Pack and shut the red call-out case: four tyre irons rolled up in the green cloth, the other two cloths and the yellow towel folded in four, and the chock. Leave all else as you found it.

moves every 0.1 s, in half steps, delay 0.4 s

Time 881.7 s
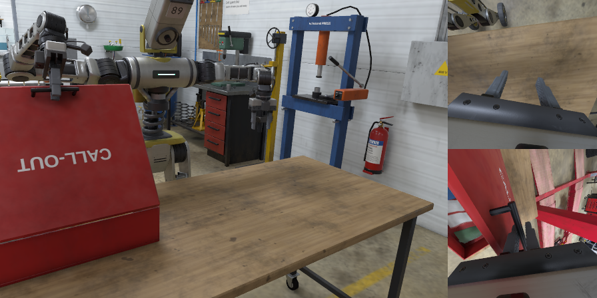C517 R392541483524581446547442433014e332529553 L544590636500600500596500527059e540536708

R467550548
R468552546504500501500
R468554544
R470558543506500501500
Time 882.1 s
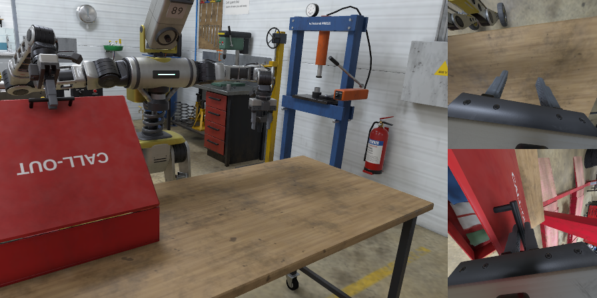C517 R383551496532582452547442433011e323545566 L544590636500600500596500527059e540536708

R471560541506500501500e496546556
R474562537e500544557
R476564534503500503500e500538559
R476566534505500503500e502532558
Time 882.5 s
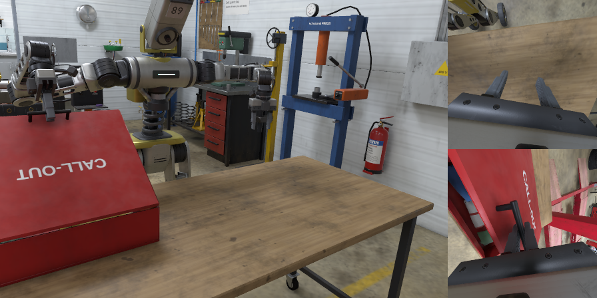C517 R377562505532582453548443433011e321554576 L544590636500600500596500527059e540536708

R479564530507500504500e504526550
R482564527509500504500
R483562523511500506500
R485560521510502508500e501502525
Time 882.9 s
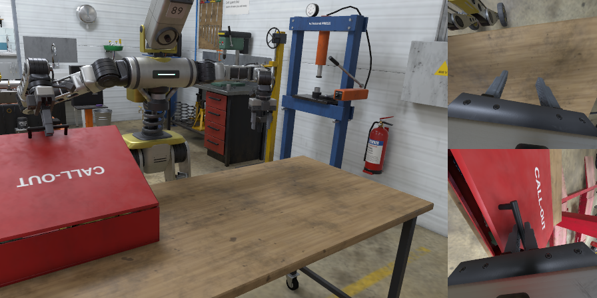C517 R371577514530584456549446431010e321565592 L544590636500600500596500527059e540536708

R488556518510502508500
R491554514511500506500e493486513
R491548512509500504500e488474508
R494542509509500504500
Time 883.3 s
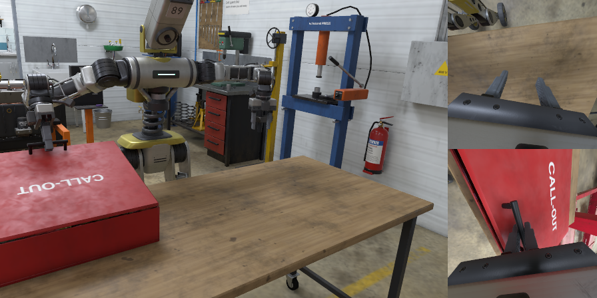C517 R367591519526588461551453428011e321567600 L544590636500600500596500527059e540536708

R494534507507500504500
R497528505505500503500e494484499
R497522503e493478496
R497516503503502503500e493480494
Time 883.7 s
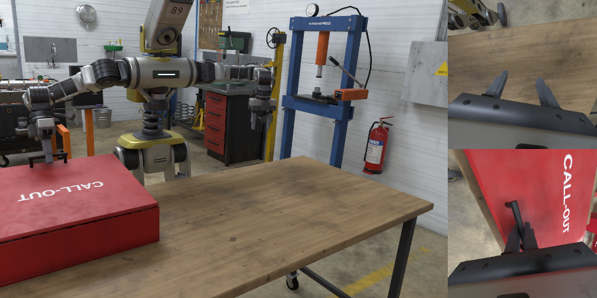C517 R365601522523591466553459425011e320565603 L544590636500600500596500527059e540536708

R498510502
R500506502502500500500
hold
hold
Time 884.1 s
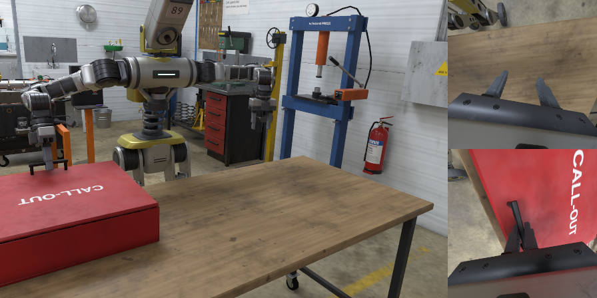C517 R365607523521593470553463424010e318560602 L544590636500600500596500527059e540536708

R500508502502500500500
R500514502
R498516502504500501500
R498516502
R500514502
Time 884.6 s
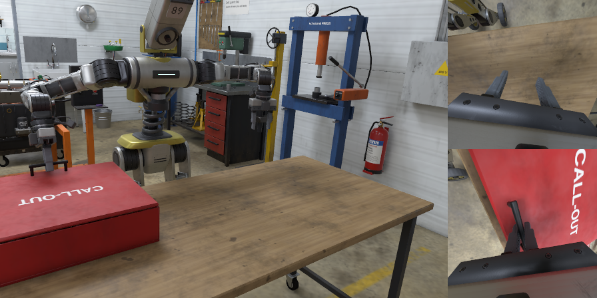C517 R365607523520593470553464424010e318560602 L544590636500600500596500527059e540536708

R500514502502500500500
R500512502
R500512502
hold
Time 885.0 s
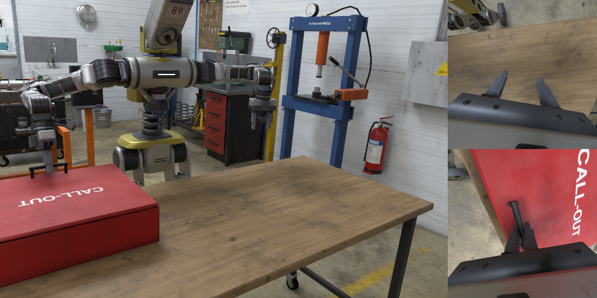C517 R364609523520594471554465424010e318559602 L544590636500600500596500527059e540536708

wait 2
R500508500502500500512
R500502500502500500522
R498494500
R494486507502500500514
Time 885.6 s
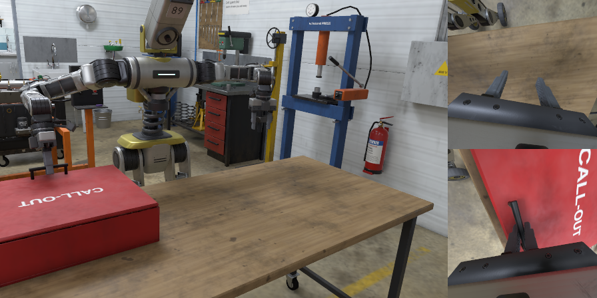C517 R364610523520594471554465423010e318559602 L544590636500600500596500527059e540536708

R494464511500500500500e501502513
R497446516500500502508e501502513
R510438519502500502500
R531436519505500505505
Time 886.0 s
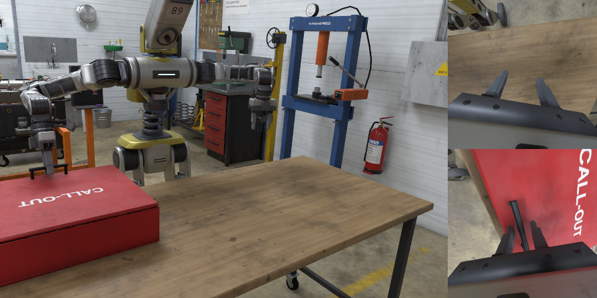C517 R364609523520594472554466423045e317559601 L544590636500600500596500527059e540536708

R550436517509500508500
R562438515510500508505e498474422
R566438516509502508500e507476411
R566438516509502508505
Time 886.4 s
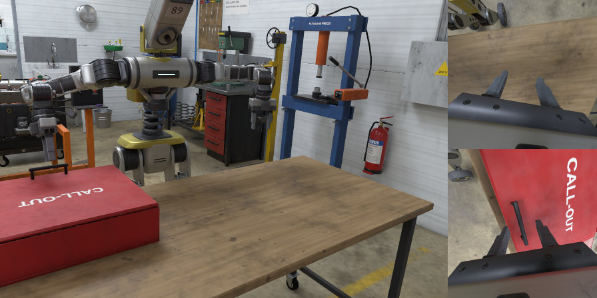C517 R365598527519594473554467423059e317558603 L544590636500600500596500527059e540536708

R560442515509500508500
R552448513509500508500
R539464510
R525478507503500503500
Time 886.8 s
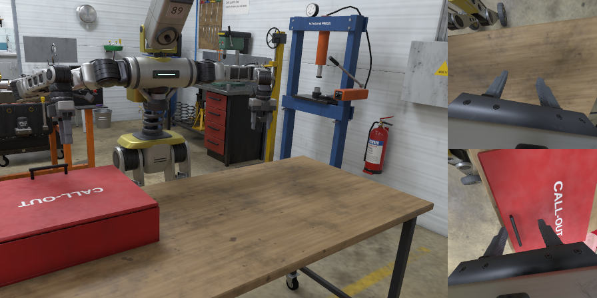C517 R380582531511597480556477420069e318550582 L544590636500600500596500527059e540536708

R511490504
R502496500
hold
hold
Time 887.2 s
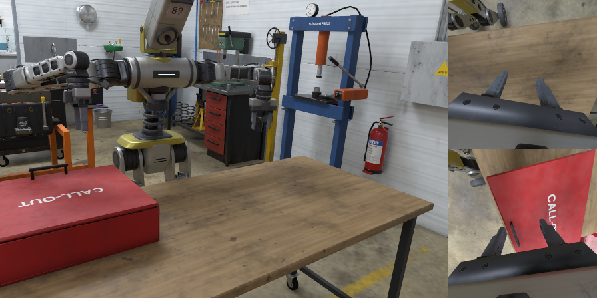C517 R389574533507598484556483419069e322542569 L544590636500600500596500527059e540536708

hold
hold
hold
hold
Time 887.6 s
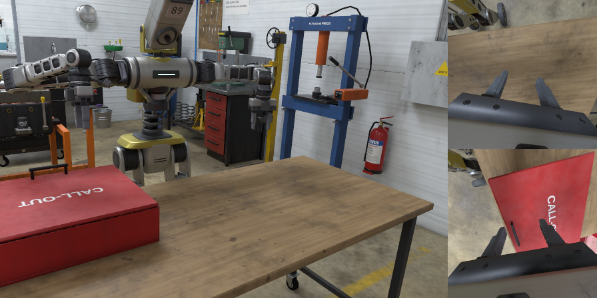C517 R389573533507598484557483419069e322542568 L544590636500600500596500527059e540536708

hold
hold
hold
hold
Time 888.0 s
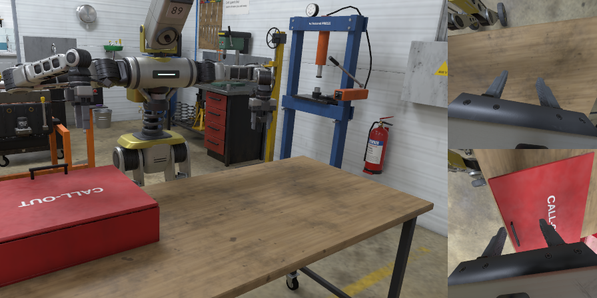C517 R389573533507598484557483419069e322542568 L544590636500600500596500527059e540536708

hold
hold
hold
hold
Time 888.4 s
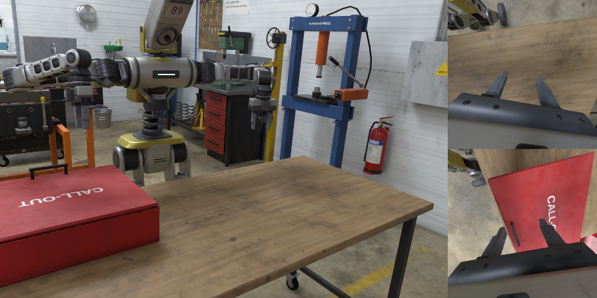C517 R389573533507598484557483419069e322542568 L544590636500600500596500527059e540536708

done
